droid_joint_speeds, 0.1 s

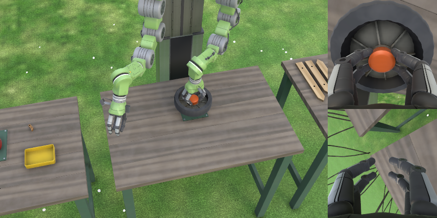R joints 30 -5 70 57 142 114 -38, 555 -474 188, 40 -24 -88, -77 43 -47, 28, tips 18 -22 147, 18 22 147, -18 21 147, -18 -22 147. L joints -40 -18 64 69 114 156 -103, 372 -50 85, -3 0 -100, 25 -97 -1, 35, tips 20 24 145, 18 -27 145, -18 -29 145, -18 27 145. Torso joints 756. Base. Camera 1602 -488 1593, -62 14 -77, 23 97 0

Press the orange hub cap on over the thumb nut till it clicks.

[0.00, -0.03, 0.02, 0.02, 0.00, 0.01, -0.01, 0.78, 0.000, 0.000, 0.000, 0.000, 0.000, 0.000, 0.000, 0.000, 0.000, 0.000, 0.000, 0.000, 0.00, -0.04, 0.04, 0.02, -0.02, 0.02, -0.02, 0.84, 0.000, 0.000, 0.000, 0.000, 0.000, 0.000, 0.000, 0.000, 0.000, 0.000, 0.000, 0.000, 0.002, 0.000, 0.000, 0.00]
